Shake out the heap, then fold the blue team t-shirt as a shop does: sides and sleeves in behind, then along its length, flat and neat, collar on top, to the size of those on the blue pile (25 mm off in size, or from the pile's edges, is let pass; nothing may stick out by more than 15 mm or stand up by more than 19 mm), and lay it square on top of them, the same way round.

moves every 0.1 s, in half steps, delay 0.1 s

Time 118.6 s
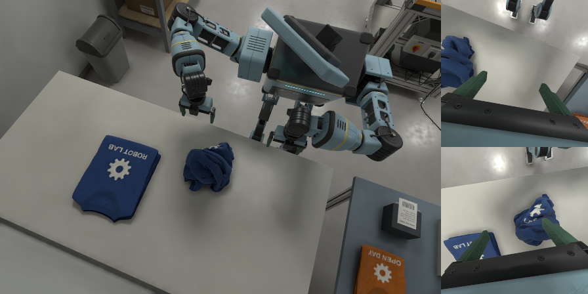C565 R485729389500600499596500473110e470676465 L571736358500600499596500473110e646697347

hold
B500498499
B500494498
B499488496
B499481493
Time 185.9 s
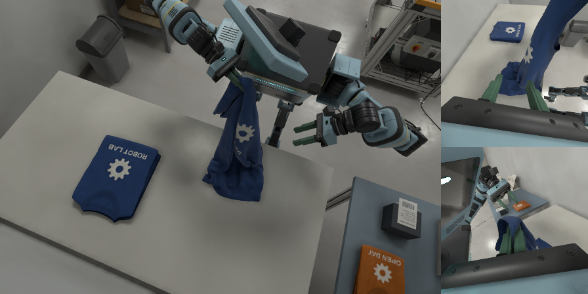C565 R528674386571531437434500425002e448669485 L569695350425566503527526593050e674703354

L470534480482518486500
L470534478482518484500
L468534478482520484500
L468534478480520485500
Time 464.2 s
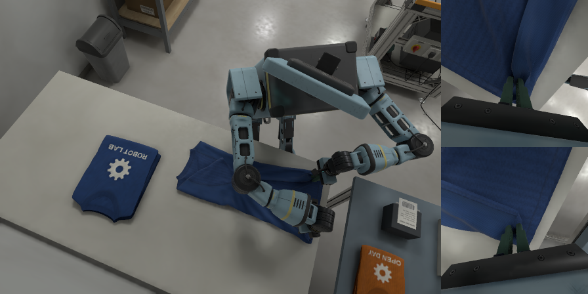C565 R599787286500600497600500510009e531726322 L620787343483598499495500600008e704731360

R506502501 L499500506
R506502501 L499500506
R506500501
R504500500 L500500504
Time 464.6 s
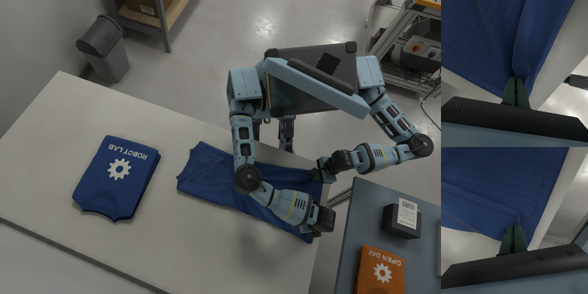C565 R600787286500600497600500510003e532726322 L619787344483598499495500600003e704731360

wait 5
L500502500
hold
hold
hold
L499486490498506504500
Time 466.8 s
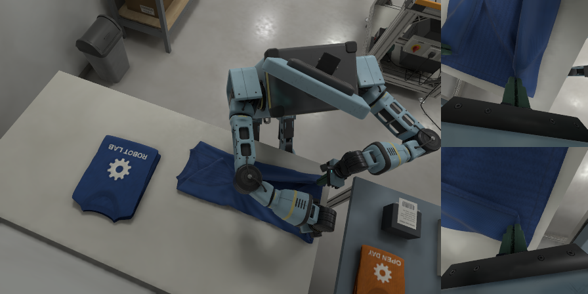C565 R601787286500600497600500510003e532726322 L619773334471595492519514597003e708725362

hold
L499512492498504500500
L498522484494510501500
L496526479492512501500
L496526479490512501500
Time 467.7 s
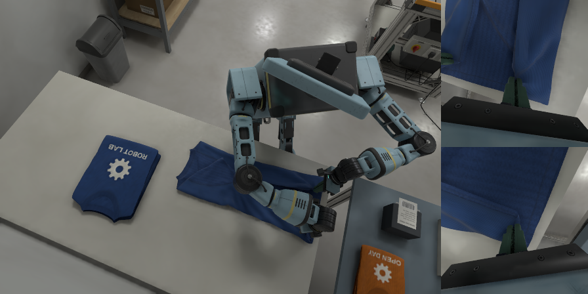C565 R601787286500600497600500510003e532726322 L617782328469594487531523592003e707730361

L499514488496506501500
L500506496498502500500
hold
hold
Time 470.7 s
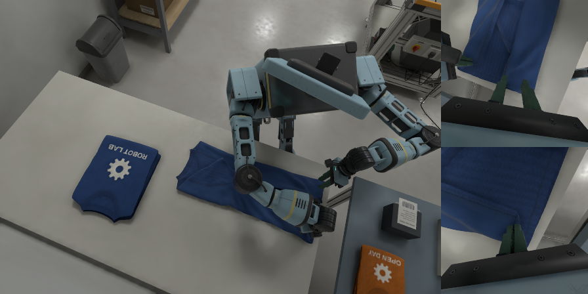C565 R601787286500600497600500510003e532726322 L617762332463591483523527594033e709722362

L504440567506482513500
L502458547505488509500
L502484520501494504500
L500498504
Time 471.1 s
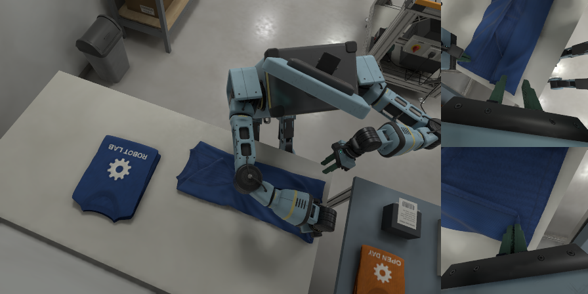C565 R601787286500600497600500510003e532726322 L618752344458589481510525596033e715717368

hold
hold
hold
R505486505
R511472509
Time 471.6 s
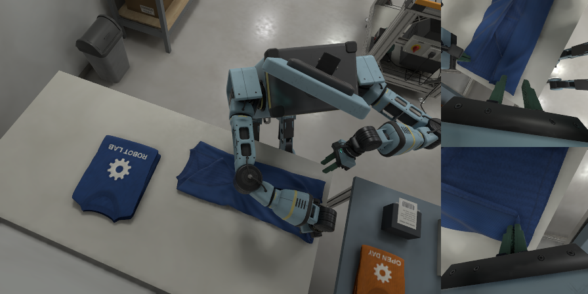C565 R601787286500600497600500510003e532726322 L617752344458588481510525596033e715717368

R517464512
R514466514
R514466514
R515466512
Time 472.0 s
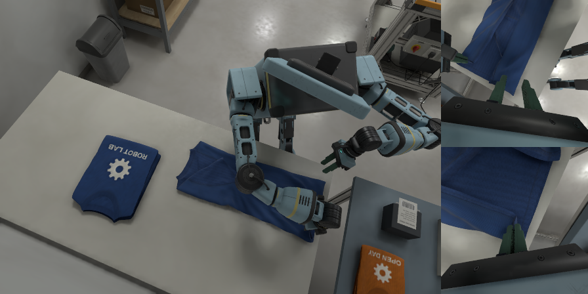C565 R604780289500600497600500510003e533722322 L618752344458589481510525596033e715717368

R515464512
R515466512
R507480507
R502494502
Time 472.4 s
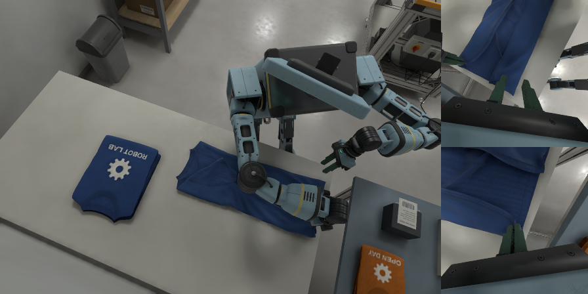C565 R607773291500600497600500510003e535719322 L617752344458589481510525596033e715717368

hold
hold
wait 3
R509510511500492500500
R519518523500482500500
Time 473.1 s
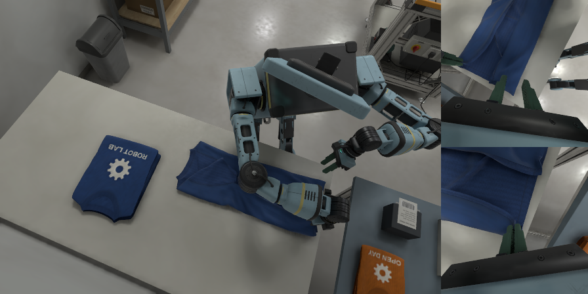C565 R607772292500600497599500510003e535718322 L617752344458589481510525596033e715717368

R523522529500478500500
R523520529500480500500
R519522528500484500500
R513522524500488500500
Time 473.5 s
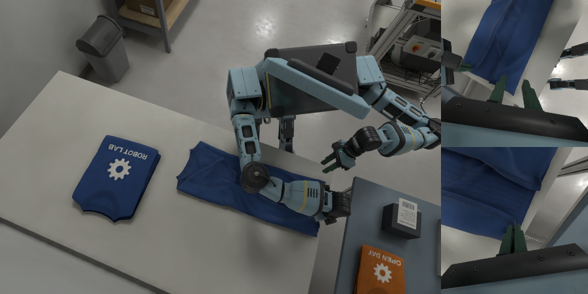C565 R612777298501600497597500525003e538720322 L617752344458589481510525596033e715717368

R511524522500490500500
R511522522500490500500
R511524524500490500500
R509522521500492500500
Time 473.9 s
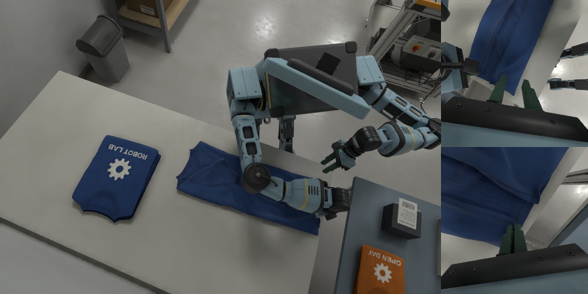C565 R615782303501600496595500532003e539723323 L617752344458589481510525596033e715717368

R506514513
hold
hold
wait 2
R497500490
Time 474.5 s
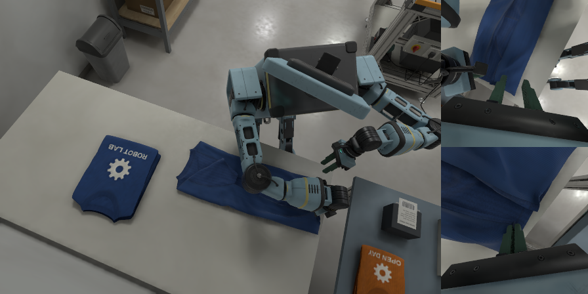C565 R616784305501600496594500535003e540725323 L617752344458589481510525596033e715717368

R494500481500498500508
R498498486
R502498496500500500512
R504500500
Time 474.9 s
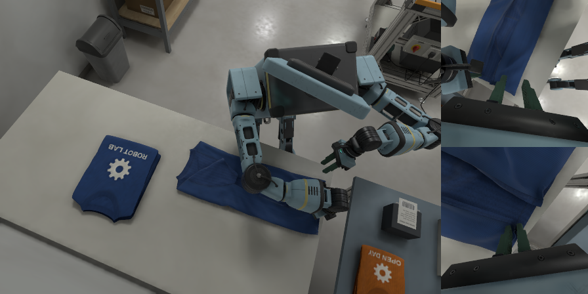C565 R615784302501600497593500536011e540725323 L617752344458589481510525596033e715717368

R506500501
R520496504
R533488508500502500505
R526472501500506500500
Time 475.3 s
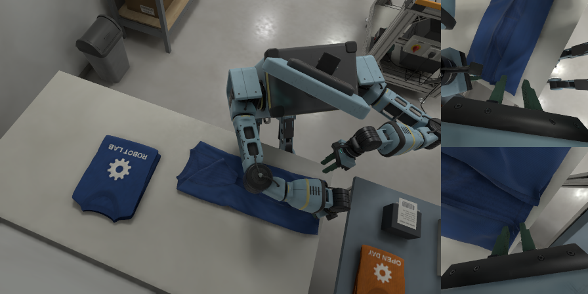C565 R617784303501600497594500535022e542724323 L617752344458589481510525596033e715717368

R509458493500512500503
R497450490500516498500
R497454490500516500500
R499470494500510500500
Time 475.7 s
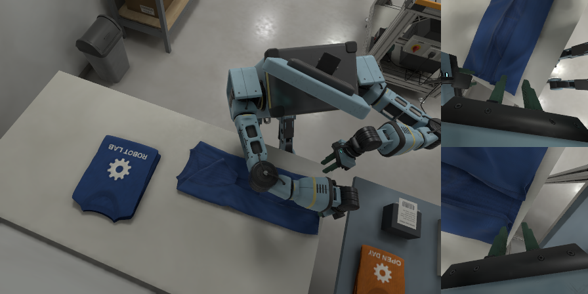C565 R620776302501600497596500528030e545721323 L617752344458589481510525596033e715717368

hold
hold
hold
R497498494500506502500 L504504497506488499500
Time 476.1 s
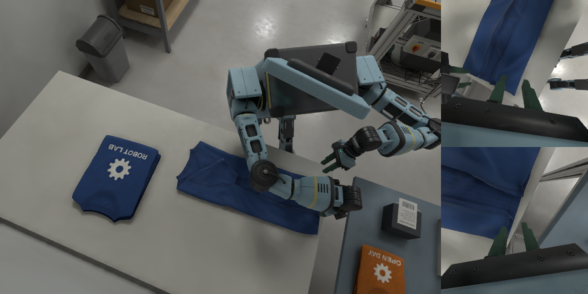C565 R620772301501600497597500524030e545719323 L617752344458589481510525596033e715717368

R494494487500512502500 L509508493512474497500
R492494485500514502500 L511510491515468496500
R492494485500516504503 L511512493513468494500
R492494485500516504500 L511512493513470494500
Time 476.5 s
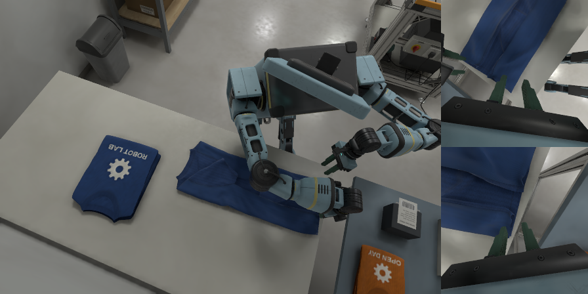C565 R619771299499600497599501515030e545718323 L619754343463591481492517598033e715717367

R494492487500514502500 L511510493515470496500e493490493
R494494487500514502500 L511510493515468496500
R492494485500514504500 L509510493513468496500
R492494485500514504500 L509512493513470496500
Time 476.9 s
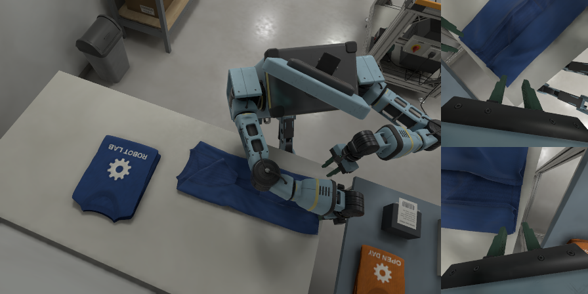C565 R617770296496600497600504504033e546717324 L622756342470594483470508595033e713716365

R492494487500516502500 L511512493515470496503
R494494487500516502500 L511510495515468496500
R494492485500514502500 L511510495513468496500
R494492487500514504500 L511510495513470496500
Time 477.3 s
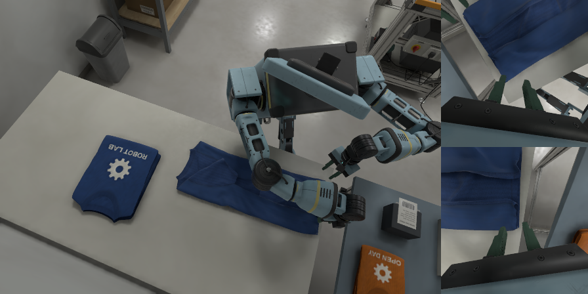C565 R616768293494600498600506493033e547716324 L624759340477596487448499586036e711716364

R492494487501514504500 L511510495515470496500
R492494485502514502500 L509510495515470496500
R492494485500514502503 L509512495513470494500
R492494487500516504500 L511510495513468494500e497492496
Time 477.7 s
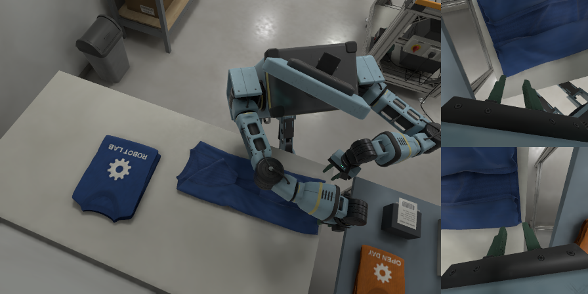C565 R614767290492600499598508482033e549715324 L626761339482598492430493571036e710716363

R494494487500516504500 L511510495515468496500
R494492487500514502500 L511510495515468496500
R492494485500514502500 L509510495513470496500
R492494485500514504500 L509510495513470496500
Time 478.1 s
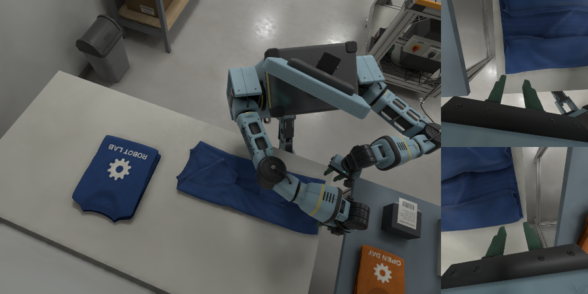C565 R612765287489599501595510472036e551714325 L628763338487599499415489551036e709716362

R494494487500514504500 L509510495513472496500
R497496494 L506506497508482497500
R498498498
hold
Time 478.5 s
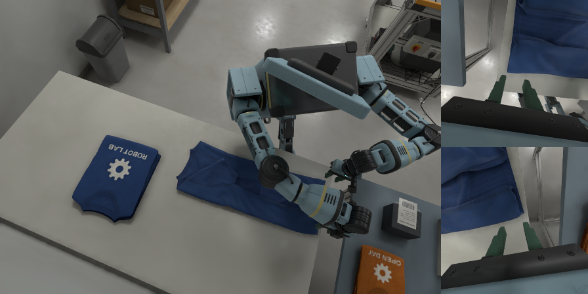C565 R611765285487599501593512464036e553713325 L630765337489599504407488536036e708716361

hold
R502534502 L500534500
R503568504500500500503 L500568500
R503584504 L502582500
R505576505 L502576498
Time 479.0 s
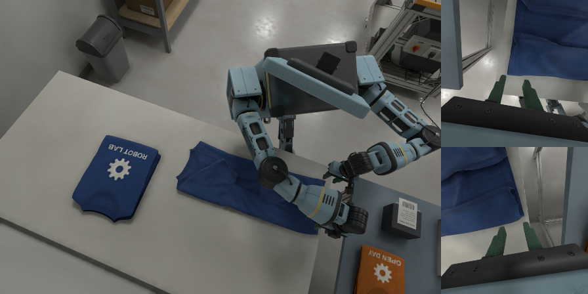C565 R611772285487599501593512464039e553717325 L630772337489599504407488536036e708720361

R503558504 L500558500e498524502
R502538502 L500538500
R498528500 L500528500
R498526500 L500526500
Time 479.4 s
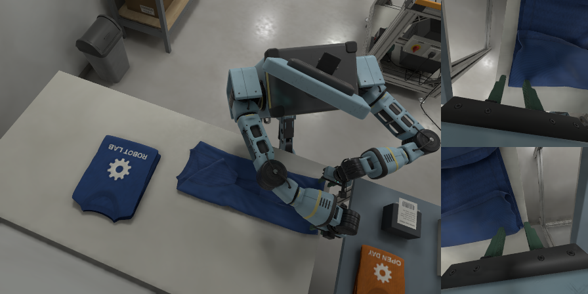C565 R612784286487599501593512464039e554723326 L630785337489599504407488536036e708726362

R500514500 L500516500
hold
R500500500
hold
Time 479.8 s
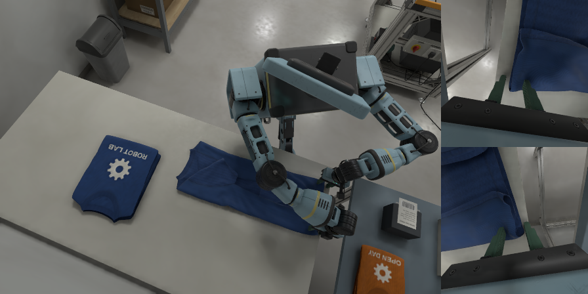C565 R612788286487599501593512464039e554725326 L630788337489599504407488536036e708728362

hold
R500502500 L500502500
R500502500500500500493 L500504500500500500495
R498502502 L498504502
R496502501500500502490 L496504501502500502491
R494502501 L494502503
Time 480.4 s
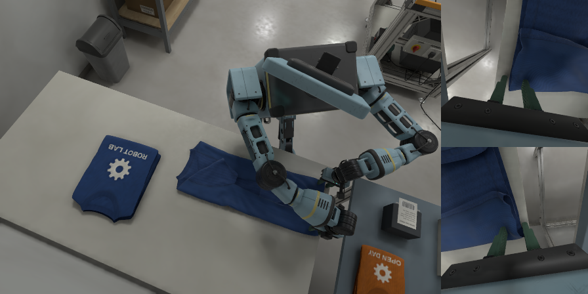C565 R612788286487599501593512464032e554725326 L630788337489599504407489536031e708728362

R494500503502500502490 L492502503501500504490
R492500503502500502490 L492502503
R494500501502500502494 L496502501502500502496
R494502501 L494502501
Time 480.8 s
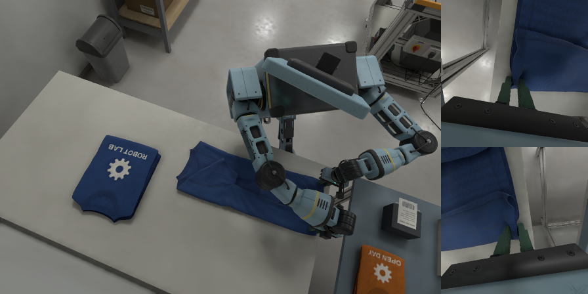C565 R610788287486599502592514464017e553725326 L628788338487599505408486536015e707729362

R494502501500500502496 L494504501502500502496
R492502503 L494504503
R494500503502500502495 L496504503500500502500
R494502501502500502500 L494504503500500502495
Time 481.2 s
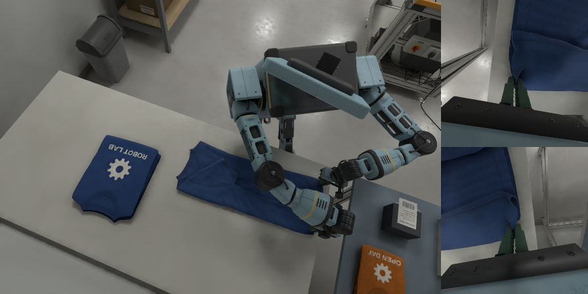C565 R609788287484599502592515464005e552725325 L627788338486599506408484536006e707729362

R496502501502500502500 L494504501502500502500
R496502501
R498502500500500502500
hold
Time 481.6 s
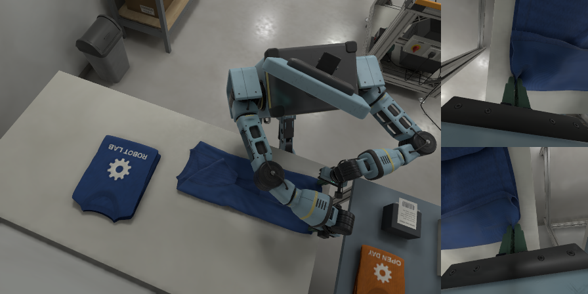C565 R608788288483599503592517465003e552725325 L626788338484599506408483536004e707730362

hold
R497478496 L497482496
R493456489 L495460489
R492446487 L494446487
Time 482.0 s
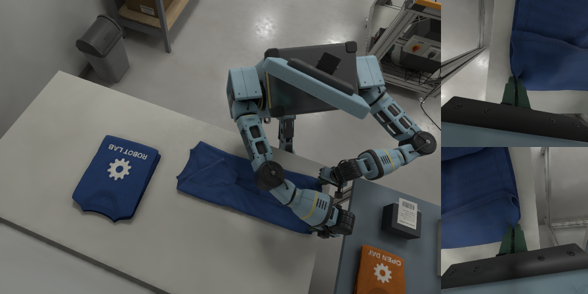C565 R608787287482598503592518465003e552725325 L626787338484599506408483536004e707729361

R491446489 L494446487
R489440489 L492440487
R487434490 L489434491e488458486
R485430490 L485430490
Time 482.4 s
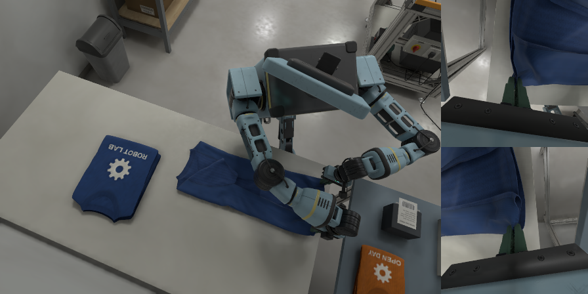C565 R605775285482598503592517465003e550718324 L625775336484599506408483536004e705724359

R483430494 L483432492
R474434499500502498500 L474434499500500498500
R463438506499502496500 L465436506499500496500
R456438511499500496500e440462495 L459436509499500496500
